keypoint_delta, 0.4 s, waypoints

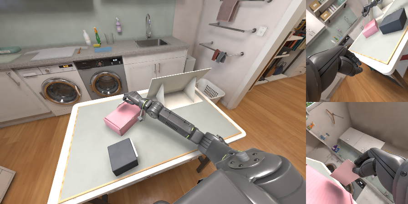R -159 426 489, -67 58 46, -49 -82 31, 0, tips 13 36 103, 19 45 104, 5 45 105, -8 36 47, -18 35 43. L -451 451 15, 3 97 26, -12 26 -96, 5, tips 12 -31 104, 18 -48 105, 3 -48 105, -10 -48 102, -23 -50 91. Base. Head -28 42. Camera 1402, 0 67 74, 100 0 0

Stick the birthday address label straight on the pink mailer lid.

R499515499t501505498i500498499m499498499r500499500l500500500 L500500500500499504499501495t500500500m499501500r500500500l500499500 B500500500 E501500
